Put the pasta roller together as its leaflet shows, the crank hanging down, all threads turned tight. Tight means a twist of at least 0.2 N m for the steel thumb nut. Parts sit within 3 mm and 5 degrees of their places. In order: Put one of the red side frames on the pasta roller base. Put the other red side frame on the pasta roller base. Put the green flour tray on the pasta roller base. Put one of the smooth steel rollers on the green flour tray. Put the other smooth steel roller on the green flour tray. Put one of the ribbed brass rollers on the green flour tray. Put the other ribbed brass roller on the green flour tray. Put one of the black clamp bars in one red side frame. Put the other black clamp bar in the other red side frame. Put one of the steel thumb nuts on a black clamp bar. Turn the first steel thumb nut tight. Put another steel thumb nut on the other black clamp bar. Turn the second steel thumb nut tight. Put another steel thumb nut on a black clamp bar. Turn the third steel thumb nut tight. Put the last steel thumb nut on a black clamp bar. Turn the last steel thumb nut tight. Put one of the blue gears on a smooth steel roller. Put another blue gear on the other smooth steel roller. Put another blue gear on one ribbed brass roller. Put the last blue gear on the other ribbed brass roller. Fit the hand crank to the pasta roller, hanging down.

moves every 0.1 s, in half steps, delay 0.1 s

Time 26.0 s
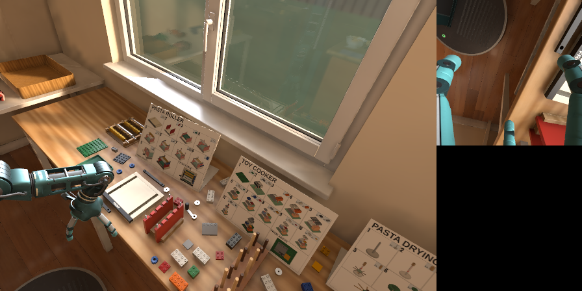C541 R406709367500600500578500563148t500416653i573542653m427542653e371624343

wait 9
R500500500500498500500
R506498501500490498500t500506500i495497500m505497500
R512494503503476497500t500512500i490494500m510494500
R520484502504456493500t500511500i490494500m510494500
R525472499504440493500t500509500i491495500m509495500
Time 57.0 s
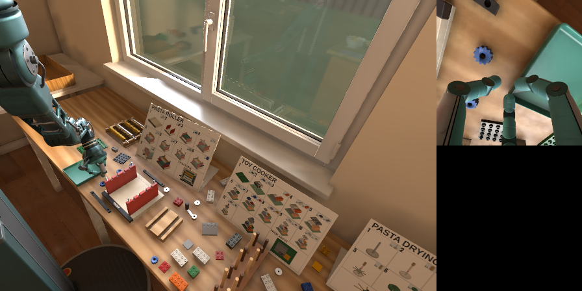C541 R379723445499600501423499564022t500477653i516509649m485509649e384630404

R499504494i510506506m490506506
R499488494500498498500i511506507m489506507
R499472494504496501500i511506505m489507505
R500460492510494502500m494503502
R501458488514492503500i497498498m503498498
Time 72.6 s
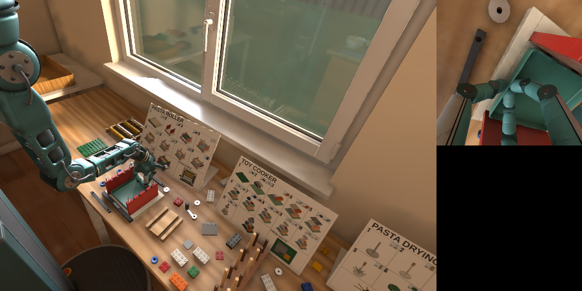C541 R436721430493599488436486425007t500487651i509505652m490506651e399641368

Rt500489501i510506501m491505501
Rt500492501i508505501
Rt500498501
R500496500i501501500
R500486500m500500501
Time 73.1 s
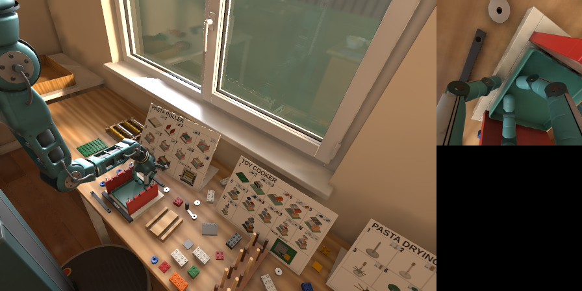C541 R436721430493599488436486425026t500478652i518511653m482510652e399641368

R500470500
R500444500
R500416502i499500500
R499392504
R496376507500500500500
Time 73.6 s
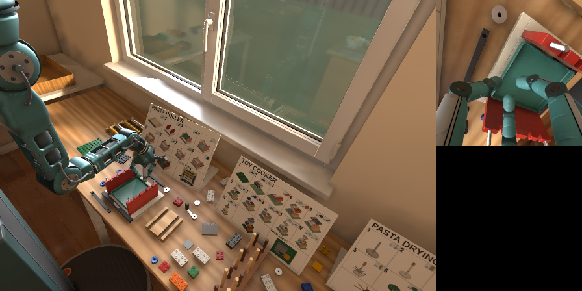C541 R436705430493599489436487425025t500480652i518510652m482510653e397641366

R494372511500502500500
R493372515500502500500
R489374520
R487376524500502500500
R483378529
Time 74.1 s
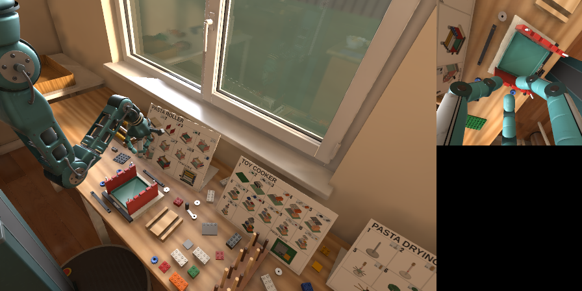C541 R434668434494599490434489425024t500480652i518510652m482510653e401640374

R482384535500502500500
R485400540504502499500
R492414547507502495500
R499418559514500491500
R502414572521498486500
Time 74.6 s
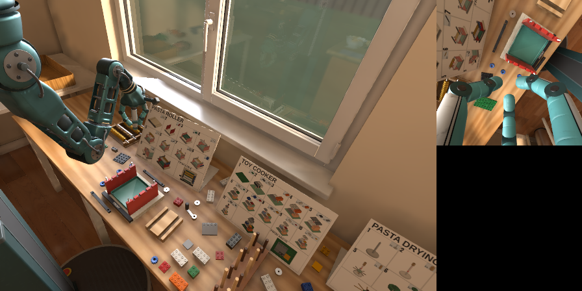C541 R431641447498600498433497426024t500480652i518510652m482510653e407634396

R499410580522500484500
R494406583521500486500
R486406583519500488500
R477408585516502491500
R463414584511504494500
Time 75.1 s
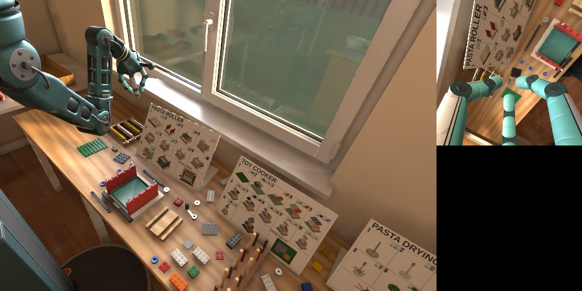C541 R428616469509598516434518427024t500480652i518510652m482510653e406622418

R448420585507504497500
R432434585502504502500
R420448585496506507500
R411466581490508510500
R406480571487510512500
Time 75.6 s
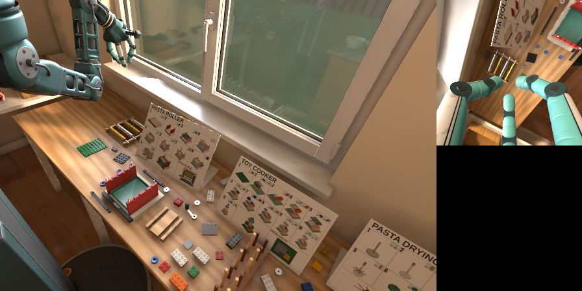C541 R409600492507599513429514431024t500480652i518510652m482510653e394601437

R416494555485512511500
R434504539488512510500
R460506522492508507500
R482504508497504503500
R495502503
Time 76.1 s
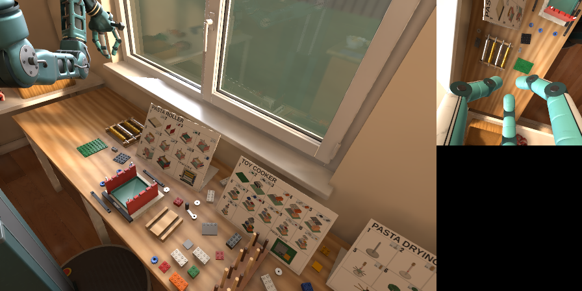C541 R393600501501600503423503436024t500480652i518510652m482510653e386590442

R500502500500500500500
hold
hold
B500500498
B500500487
B500500470
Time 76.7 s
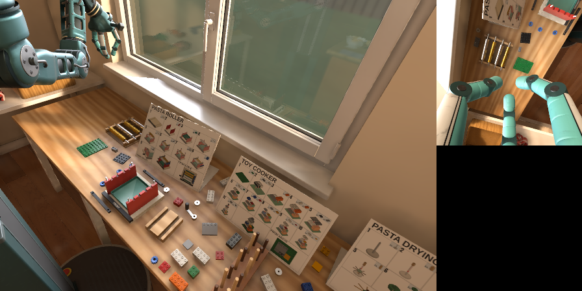C541 R394600501501600503423503436024t500480652i518510652m482510653e387590442

R504498499 B500500454
B500500447
R506500499 B500500452
R502500498 B500500467
R496500499 B502500487
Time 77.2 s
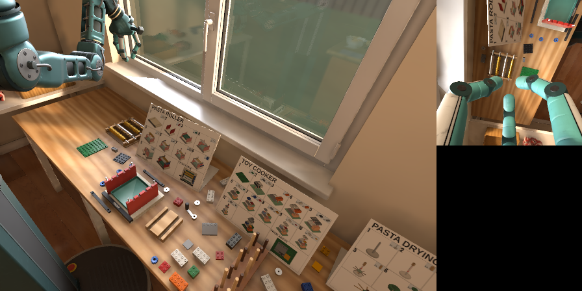C541 R419600497501600503413503450024t500480652i518510652m482510653e402590440

R491500502 B511500499
B525500503
B535500502
R517504506 B535500501
B524500500
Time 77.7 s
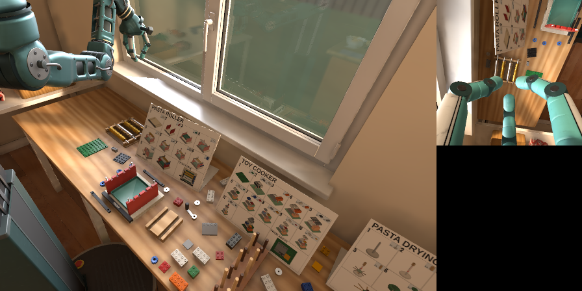C541 R426599501502600503413504451024t500480652i518510652m482510653e409590444

B511500503
B509500514
B518501531
R490498498 B529501548
R514508511 B538502559
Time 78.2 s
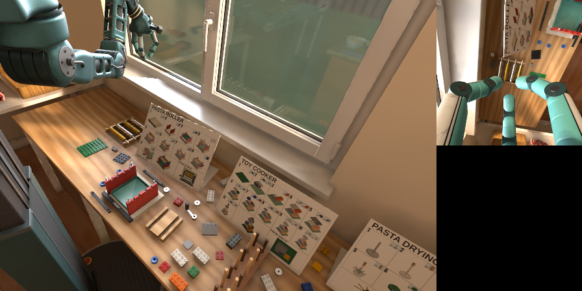C541 R426598507502600504416504445024t500480652i518510652m482510653e414590453

B544503565
B545503568
B542502563
B536502555
B528501544
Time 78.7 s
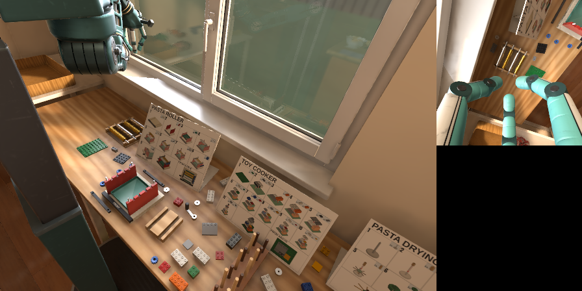C541 R411600527501600503432502427024t500480652i518510652m482510653e409589468

B517501527
hold
R505498495
hold
hold
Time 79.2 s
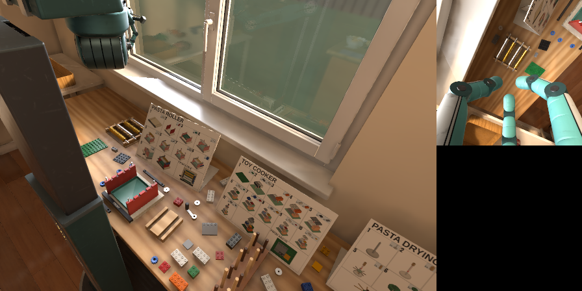C541 R405600531500600503437503423024t500480652i518510652m482510653e408590471

hold
hold
hold
hold
R498498498
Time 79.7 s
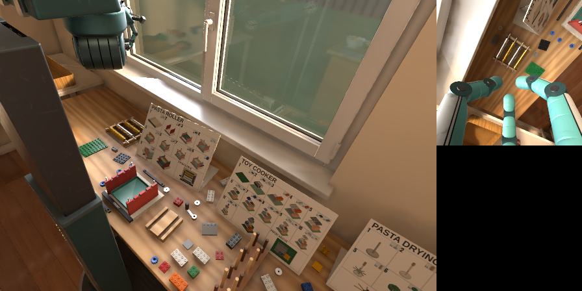C541 R405600530500600503437503423024t500480652i518510652m482510653e408590470

hold
R500500500
R502506500
R502514500e500514500
R500520500e500522502
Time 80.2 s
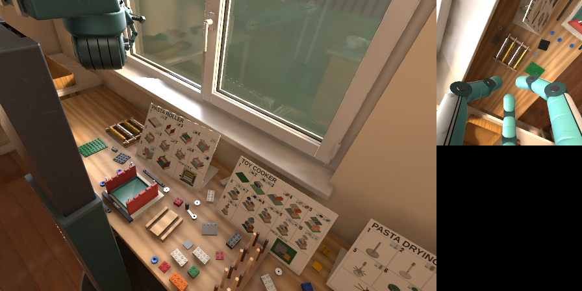C541 R404601530501600503437503423024t500480652i518510652m482510653e408591470

R500526500e500528502
R500534500e500534500
R500544500e500542498
R500550500e501548496
R500550500e501548496
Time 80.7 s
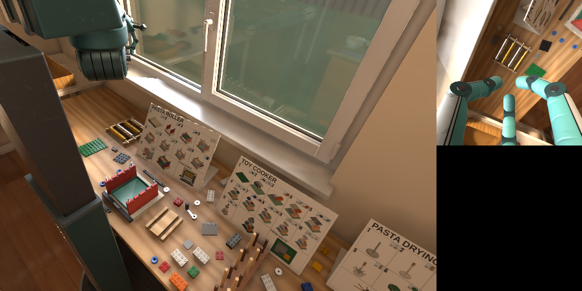C541 R404610530501600503437503423024t500480652i518510652m482510653e408601470

R500544500e500544498
R500538498e500540500
R500538498e500540500
R500538500e500538500
R500536500e500536500
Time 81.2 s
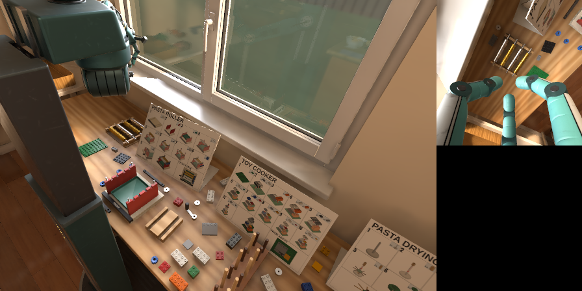C541 R404621530501600503437503423024t500480652i518510652m482510653e408611470

R500536500e500536500
R500536500e500538500
R500540500e500540500
R500540500e500540500
R500540500e500540500
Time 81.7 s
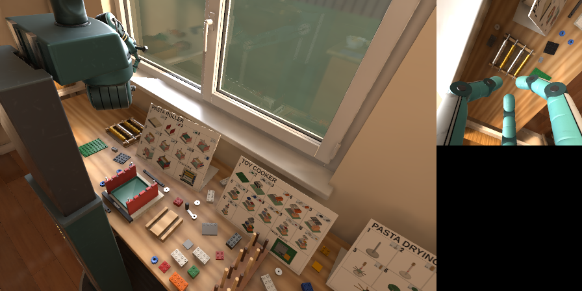C541 R404633530501600503437503423024t500480652i518510652m482510653e408623470

R502538500e500538502
R502540500e500540500
R500540500e500540500
R500538500e500540500
R500540498e500542500
